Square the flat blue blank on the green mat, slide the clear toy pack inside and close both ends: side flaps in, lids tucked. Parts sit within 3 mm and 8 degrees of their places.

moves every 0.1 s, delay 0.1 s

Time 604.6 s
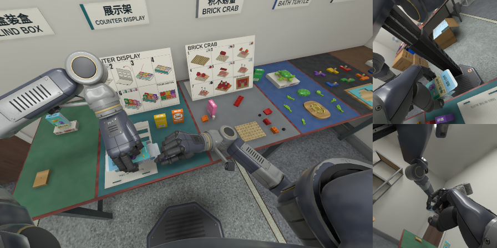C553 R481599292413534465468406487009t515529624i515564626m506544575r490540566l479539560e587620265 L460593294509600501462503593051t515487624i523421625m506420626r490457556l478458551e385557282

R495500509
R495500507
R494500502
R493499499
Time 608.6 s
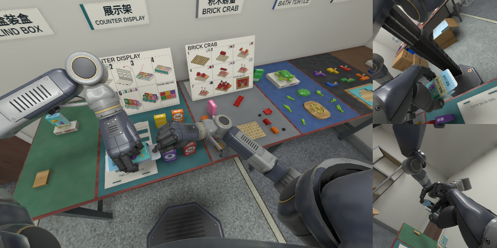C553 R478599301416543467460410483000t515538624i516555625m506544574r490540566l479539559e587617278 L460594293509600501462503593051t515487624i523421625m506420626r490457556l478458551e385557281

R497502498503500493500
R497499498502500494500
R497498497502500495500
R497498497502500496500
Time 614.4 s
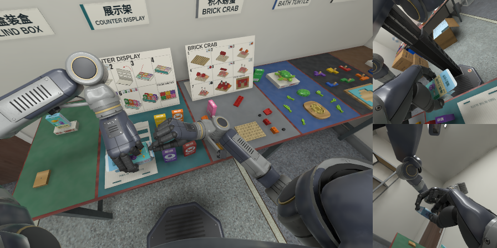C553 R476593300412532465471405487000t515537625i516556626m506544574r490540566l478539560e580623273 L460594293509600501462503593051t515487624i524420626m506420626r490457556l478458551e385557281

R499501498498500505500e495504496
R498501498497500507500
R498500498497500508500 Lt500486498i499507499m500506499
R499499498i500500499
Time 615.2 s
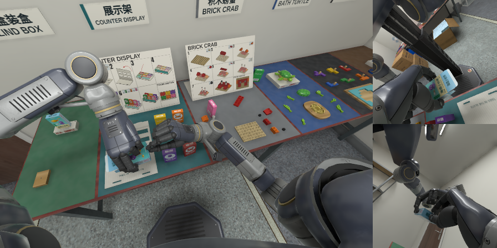C553 R474592300410524464478403491000t515536625i516556625m506544575r490540566l478539560e577624271 L460594293509600501462503593051t516487624i524420626m507420626r490457556l478458551e385557281

R497496497501500498500t500502499i500500501
R497498497t500503499
R498499497500500500500t500504499
Rt500505499
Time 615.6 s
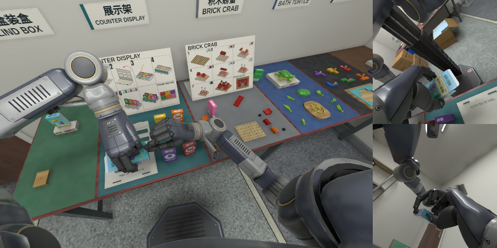C553 R474591299410526464476403490000t515535625i516557626m506544575r490540566l478539560e577624273 L459593293509600501462503593051t517487624i524420626m507420626r490457556l478458551e385557281

R499500498500500500500
R504499500501500499500t500505499
R510498502501500497500t500505499
R515498504502500495500t500502500e514491506
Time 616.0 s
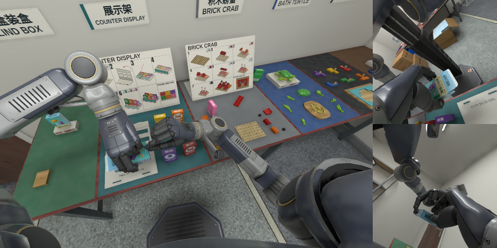C553 R476591300411529464473404489000t515539624i516556626m506544575r490540566l478539560e579623273 L460594293509600501462503593051t515487624i524420625m507420626r490457556l478458551e385557281

R516499505502500495500t500499500e516490507
R511500503501500497500t500497501e509494504 Lt500487498i499507499m500506498
Re503498502
R500499499 Lt501486498
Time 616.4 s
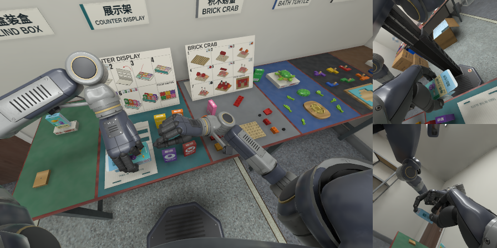C553 R480591302413534465469406487000t515538625i516556626m506544575r490540566l478539560e583620275 L460594293509600501462503593051t514487624i524421625m507420626r490457556l478458551e385557281

Lt502484498i499507499m500507499
Lt502482498i499508499m500508499
hold
R502500500t500496500i499504500 Li499509499
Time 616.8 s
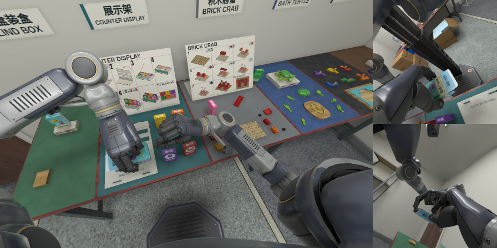C553 R480591302413534465469406487000t515537625i516556626m506544575r490540566l478539560e584620275 L460594293509600501462503593051t514486624i524420625m507420626r490457556l478458551e385557281

R505500501t500492500i499508500 L500500500501499500500
R509499503498501500500 L500499502501496500500t502484498i499508499
R513499506492503499500 L500499507500488500500
R515499510485505499500 L499499514500479500500t501485498m500507498e492499488
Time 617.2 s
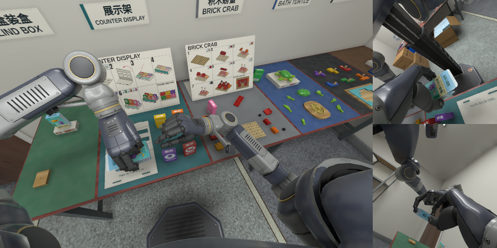C553 R483590303412533465468406490008t515530625i515563626m506544575r490540566l478539560e584620274 L460593295509600502458502591051t515486624i524420625m507420626r490457556l478458551e385557281

R515499514474508499500 L498499521500470500500e489497483
R513499516464512499500e504505463 L498498526500463499500e488497480
R509498516457514499500e510499460 L498498529500460499500e488497479
R507498516453515498500e519490464 L498498530500459499500e490495480
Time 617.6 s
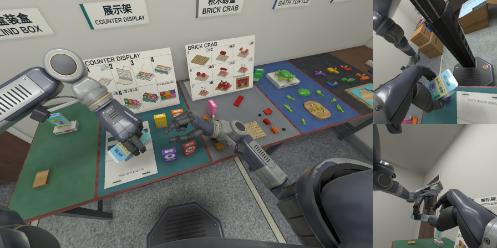C553 R489589311407515468470416546009t515529625i515564626m506544575r490540566l478539560e587622257 L459593307507600506415503553051t515487624i524420625m507420625r490457556l478458551e379556271

R507498517452516498500e529481473 L498498530500459500500t501484498e491492481
R507498517451516498500e537472489 L498498529501459500500e493488483
R504500517450514499500e542465511 L499498530501459500500e495484485
R501500517450512501500e543456538 L499498530501459499500e498477489
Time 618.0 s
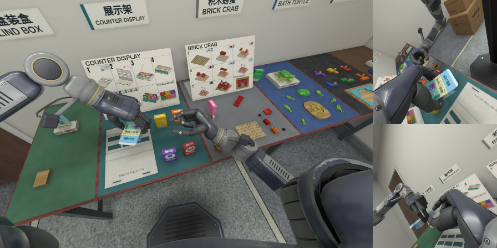C553 R491588320401499485486473595010t515529625i515564626m506544575r490540566l478539560e602610252 L458592321502600508400503493051t515487624i524420625m507420625r490457556l478458551e376551264

R496501518450508505500e537446564 L498498530500459499500e501476494
R492500519451505509500e523438579 L498499530500459500500e503488503
R487501519450502512500e506440577 L499499530501459500500e505498513
R483502519450500515500e493447565 L500498529501460499500e508499520
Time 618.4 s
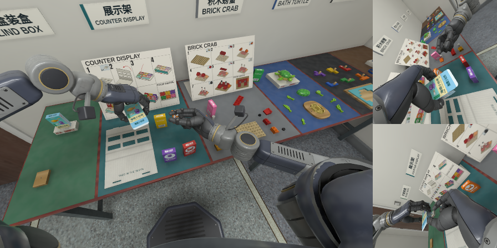C553 R488588328402481500491546588010t515529625i515564626m506544575r490540566l478539560e613584282 L456592335497600508424503435051t515487624i524420625m507420625r490457556l478458551e377544265

R483502517453500515500e486455551 L499497527501463500500e511497524
R484502515455500515500e484460540 L499498523501467500500e514501526
R486502513458500514500e484467531 L500498517501474500500e513500523
R487501512463499512500e486477522 L500498512501483500500e511497517
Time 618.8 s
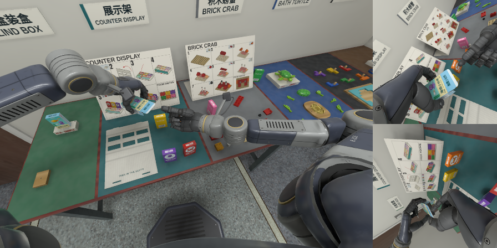C553 R481589336408465518474588540010t515529625i515564626m506544575r490540566l478539560e607567301 L456592345495600506464504407051t515487624i524420625m507420625r490457556l478458551e382544275

R490500509472499509500e490489515 L500499506500491501500
R494500505482500506500
R498500502491500503500
R500500500497500501500
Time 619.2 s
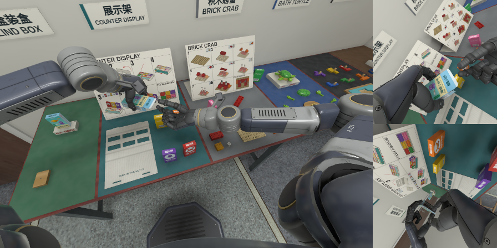C553 R478589340412463529465593512010t515529625i515564626m506544575r490540566l478539560e604564305 L456592347494600505472504404051t515487624i524420625m507420625r490457556l478458551e384543277

hold
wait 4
L501500499
hold
hold
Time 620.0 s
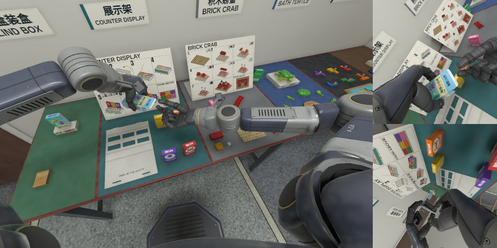C553 R478589340412463529465593512010t515529625i515564626m506544575r490540566l478539560e604564305 L456592347494600506471504404051t515487624i524420625m507420625r490457556l478458551e384543277

hold
R490500502502499500500
R480501505503498501500
R478501505e480502518 L500499499
R482500505e482496516
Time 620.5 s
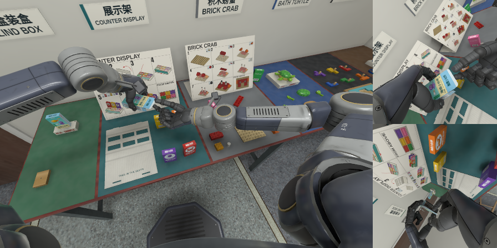C553 R472590341412461527464592513010t515529625i515564626m506544575r490540566l478539560e598565310 L456592347494600506471504404051t515487624i524420625m507420625r490457556l478458551e384543277

R486499503
R490499502
R495499500
hold
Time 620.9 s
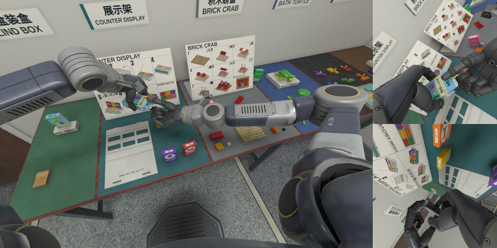C553 R467590343412461527464592513009t515529625i515564626m506544575r490540566l478539560e594564314 L456591347494600506471504404051t515487624i524420625m507420625r490457556l478458551e384543277

R500499499
R502499500i500501499
R510499501
R519499504
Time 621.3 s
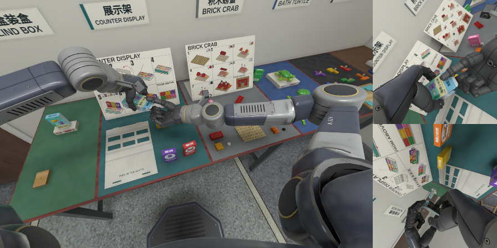C553 R467589343412461527464592513009t515529625i515564625m506544575r490540566l478539560e594564314 L456592347494600506471504404051t515487624i524420625m507420625r490457556l478458551e384543277

R521499508
R516499512 Lt502483498m499508499
R508499514
R500500514e498507501
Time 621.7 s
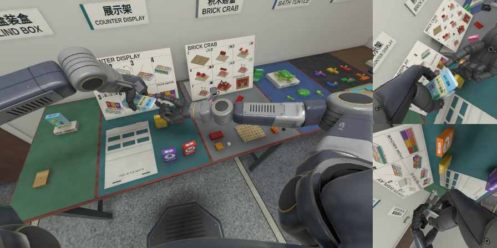C553 R475589349412461527464592513010t515529625i515564625m506544575r490540566l478539560e600566308 L456591347494600506471504404051t515486624i523420625m506420626r490457556l478458551e384543277

R494500509e493505505
R492499503e492500507
R493499495
R496500489
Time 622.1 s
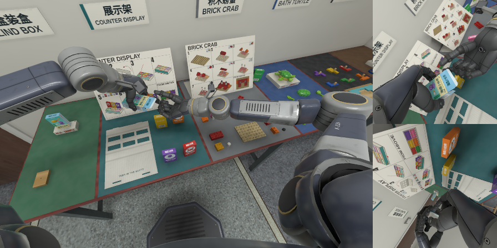C553 R472589351412461527464592513010t515529625i515564625m506544575r490540566l478539560e598566310 L456591347494600506471504404051t516487624i523420625m506420626r490457556l478458551e384543277

R496500488 Lt501484498m500507499
R495499491
R493499494
R492500498
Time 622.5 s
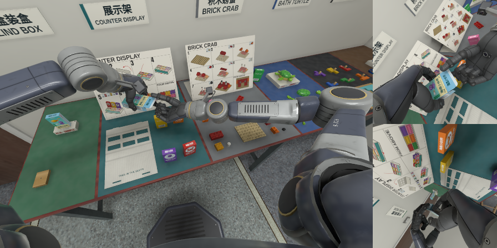C553 R470589347412461527464592513010t515529625i515564625m506544575r490540566l478539560e596564312 L456591347494600506471504404051t516487624i523420625m506420626r490457556l478458551e384543277

R495499499
R500499498
R505500491
R509500484 Lt500485498
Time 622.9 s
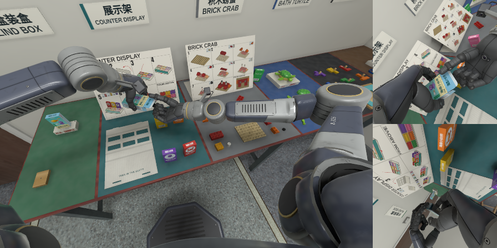C553 R469589346412461527464592513010t515529625i515564625m506544575r490540566l478539560e596563312 L456591347494600506471504404051t516487624i523420625m506420626r490457556l478458551e384543277

R509499480
R505500479
R501500479
R497500480e495490505
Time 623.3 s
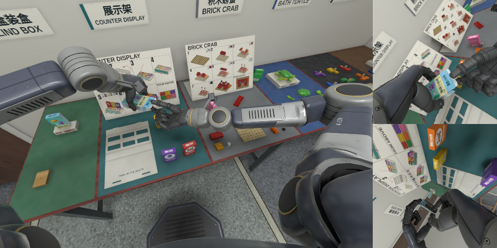C553 R471590337412461527464592513010t515529625i515564625m506544575r490540566l478539560e598561311 L456591347494600506471504404051t515487624i523420625m506420626r490457556l478458551e384543277

R493500484
R491500488
R490499494
R491499501
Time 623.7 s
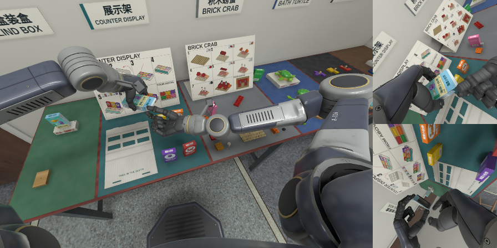C553 R468590332412461527464592513010t515529625i515564625m506544575r490540566l478539560e593557315 L456591347494600506471504404051t515487624i523420625m506420626r490457556l478458551e384543277

R497499507
R502499509
R503499509
R501499509
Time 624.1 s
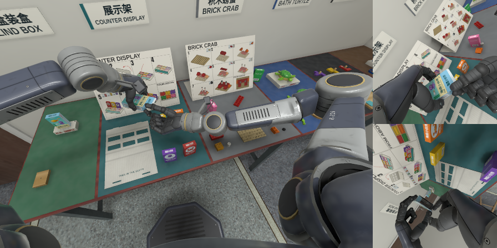C553 R467589336412461527464592513010t515529625i515564625m506544575r490540566l478539560e593558315 L456591347494600506471504404051t515487624i523420625m506420626r490457556l478458551e384543277

R497499507i500500501
R495500504
R496500501
R500499500
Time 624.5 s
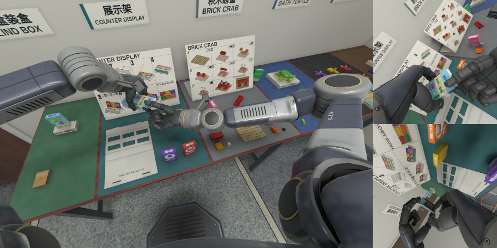C553 R466589339412461527464592513010t515529625i515564626m506544575r490540566l478539560e592558316 L456591347494600506471504404051t515487624i523420625m506420626r490457556l478458551e384543277

R507499501
R512499501
R511499502
R506499502
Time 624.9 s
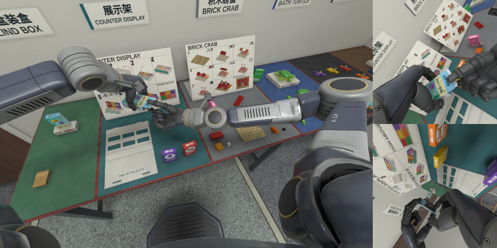C553 R469589340412461527464592513010t515529625i515564626m506544575r490540566l478539560e595559313 L456591347494600506471504404051t515487624i523420625m506420626r490457556l478458551e384543277

hold
R500500500
hold
hold
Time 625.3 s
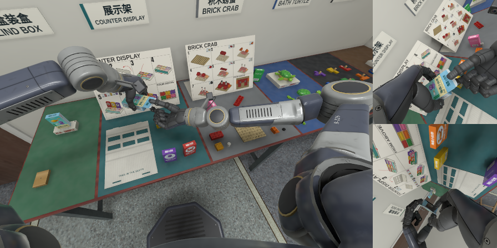C553 R470589340412461527464592513010t515529625i515564626m506544575r490540566l478539560e596560312 L456591347494600506471504404051t515487624i523420625m506420626r490457556l478458551e384543277

R502499501500500499500t500506500i500494500
R502498503500500498500
R502499503500500499500t500506500i501493500
R501499502500500502500t500504499i501495499m500500499
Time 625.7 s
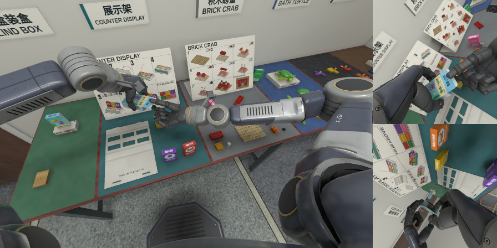C553 R471589342411463527465593513002t515535625i516559626m506544575r490540566l478539560e596559312 L456591347494600506471504404051t515487624i523420625m506420626r490457556l478458551e384543277

R500499501501500503500t500506498i501494498m500500497r500500497l501501498
R499499500501500504500t500502500i500499500m499500500r499500500l501500500
R499497499502500506500t500499500m500500501
R498496499502500506500t500502499i500497499m500500499r500500499l500500499
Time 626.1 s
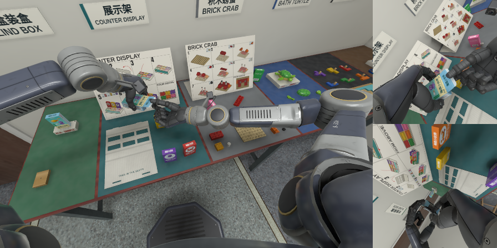C553 R470588342414456526459590515000t515538624i516556626m506544574r490540566l479539559e598569309 L456591347494600506471504404051t515487624i523420625m506420626r490457556l478458551e384543277

R497496499502499507500t500503499i500496499m500500497r500500497
R497497500503499508500t500502500
R497499500502500507500t500502500m500500498l500501498
R497501500502501505500m500500498r500501498
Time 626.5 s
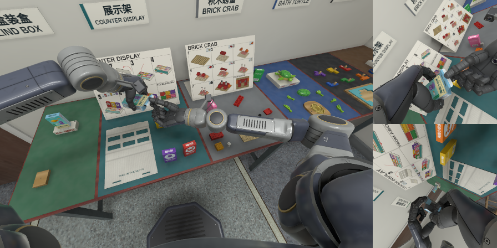C553 R469587342418448524450585517000t515539624i516553625m506544571r490540563l479539557e598583305 L456591347494600506471504404051t515487624i523420625m506420626r490457556l478458551e384543277

R497501499501500504500t500501500r500501499
R498500500501500503500
Rt500501500i500501501m500500501r500500501l501499501
R500499499500500500500
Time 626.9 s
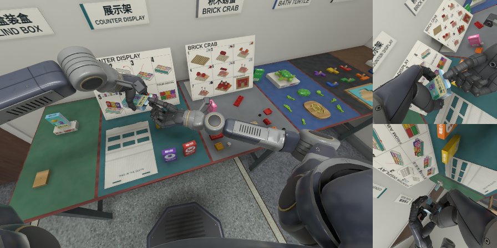C553 R468588343421443523446582519000t515538624i517552625m506544570r490541562l478540556e595595299 L456591347494600506471504404051t514487624i523420625m506420626r490457556l478458551e384543277

Rm500500502r500500501
Ri500499500r500500501l500500501
hold
Rm500500501r500500501
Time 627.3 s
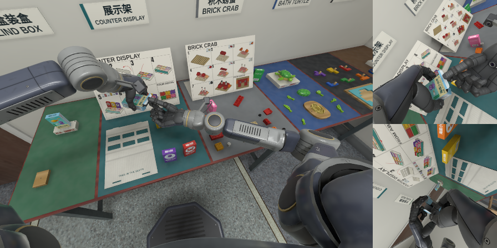C553 R468587343421443523446582519000t515539624i517553626m506544571r490541563l479539557e595594300 L456591347494600506471504404051t514487624i523420625m506420626r490457556l478458551e384543277

hold
R501499499500500499500
R502500498500500498500t500499500i500501500m500500499r500500499
R503501498499500497500t500498500i500503500
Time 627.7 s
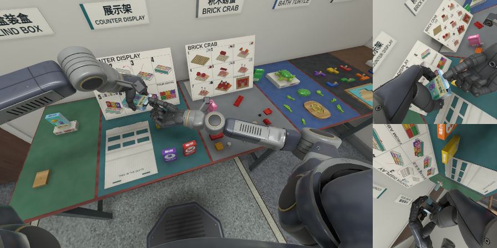C553 R469588343420444523448583518000t515538624i516553626m506544572r490541564l478539558e596592301 L456591347494600506471504404051t514487624i523420625m506420626r490457556l478458551e384543277

R506502497499500496500t500496500i500504500
R509502496499500496500t500494500i499507500m500500501r500500501
R511502496499500496500t500496500i499506500m500500502l500500501
R511500496r500500502
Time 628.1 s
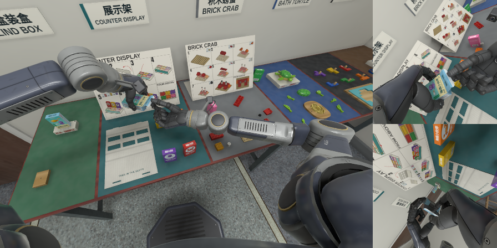C553 R471589342417449524452586517002t515534624i516558626m506544572r490541564l478539558e599585302 L456591347494600506471504404051t514487624i523420625m506420626r490457556l478458551e384543277

R510498496m500500502
R507497497l501500501
R503497498r500500501
hold
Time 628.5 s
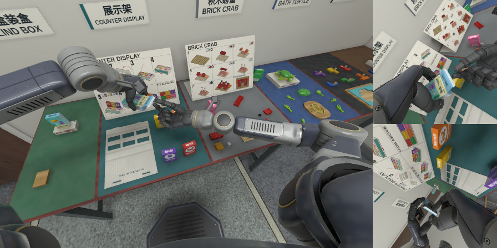C553 R475588341417450524453587517004t515533624i516560626m506544574r490541565l479539559e603582300 L456591347494600506471504404051t514487624i523420625m506420626r490457556l478458551e384543277

hold
R500499499
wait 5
Re499503499
Re499504498
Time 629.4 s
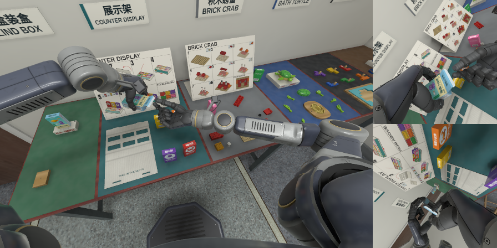C553 R475588341417450524453587517004t515533624i516560626m506544574r490541566l479539559e603583300 L456591347494600506471504404051t514487624i523420625m506420626r490457556l478458551e384543277

Re499506497
Re499511495
Re498518491
Re495527486
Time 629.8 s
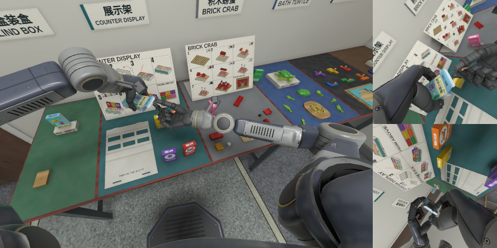C553 R475588341417450524453587517004t515533624i516560626m506544574r490541566l479539559e602587297 L456592347494600506471504404051t514487624i523420625m506420626r490457556l478458551e384543277

Re491535481
Re487539478
Re484538477
Re480536477
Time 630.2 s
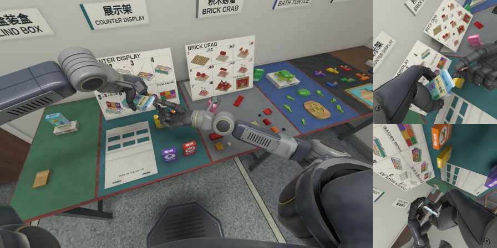C553 R475588341417450524453587517004t515533624i516560626m506544574r490541566l479539559e597604288 L456592347494600506471504404051t514487624i523420625m506420626r490457556l478458551e384543277

Re477534477
Re474531478
Re472529479
Re470526480
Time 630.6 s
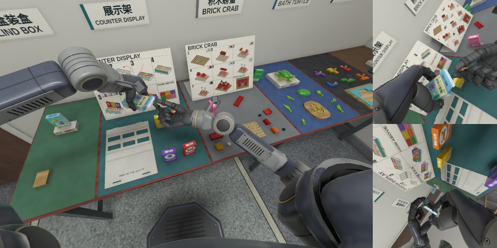C553 R475588341417450524453587517004t515533624i516560626m506544574r490541566l479539559e586618277 L456592347494600506471504404051t514487624i523420625m506420626r490457556l478458551e384543277

Re468522481 Lt502485499i499507500m500508498
Re468518482
Re469515484
Re472512487
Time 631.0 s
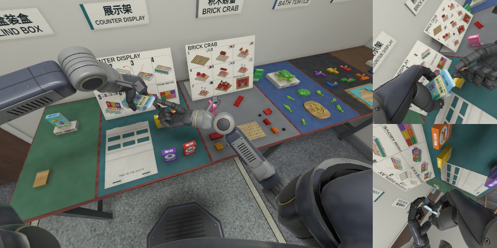C553 R475588341417450524453587517004t515533624i516560626m506544574r490541566l479539559e572627269 L456592347494600506471504404051t515487625i523420626m506420626r490457556l478458551e384543277

Re475509489
Re477507491
Re480505493
Re483503494
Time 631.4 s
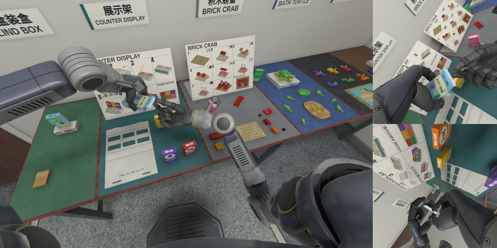C553 R475588341417450524453587517004t515533624i516560626m506544574r490541566l479539559e562630264 L456591347494600506471504404051t515487625i523420626m506420626r490457556l478458551e384543277

Re485502495
Re487502496
R501499499t500503500i500496500e489502497 Lt500485498
R501496498499501499500t500503499i500497499e494500501
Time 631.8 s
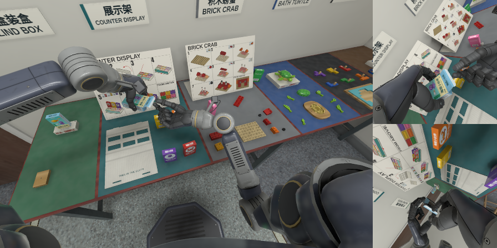C553 R475588341417450524453587517004t515533624i516560626m506544574r490541566l479539559e556631262 L456592347494600506471504404051t515487625i523420626m506420626r490457556l478458551e384543277

R500492498t501506498i501494498m500500497r500500498l500500498
R498488500t501500500i500499500m500499500r500499500l500499500
R496487501t500503500i500496500m500500499r500500499l500500499
R492490501t500503500i501497500m500500497r500500498l500501498
